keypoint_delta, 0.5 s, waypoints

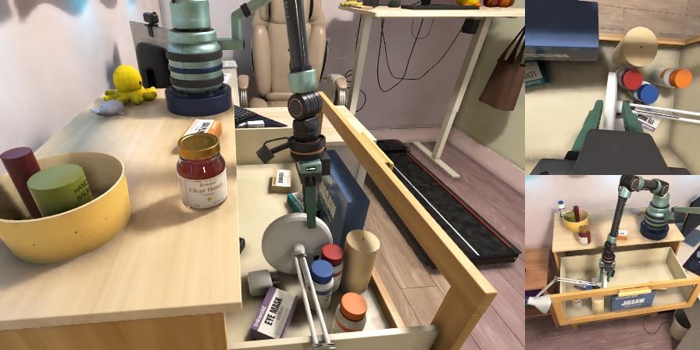R 102 407 483, 11 99 -13, 2 -13 -99, 31. Camera 561, 0 53 85, 100 -1 0

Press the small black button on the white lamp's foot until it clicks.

R507569491501500500501500500
